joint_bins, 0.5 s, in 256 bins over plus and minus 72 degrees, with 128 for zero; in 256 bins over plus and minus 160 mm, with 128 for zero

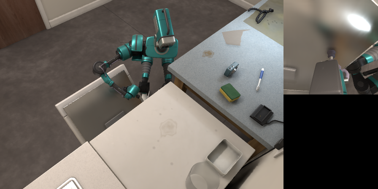R joints 131 54 -117 114 -91 108 -21, 311 -271 531, -51 -51 -69, -86 23 46, 40. Torso joints 106. Camera 1295 -111 1870, -58 -1 -82, -5 100 3

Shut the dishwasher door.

134 138 135 136 133 127 125 255 128
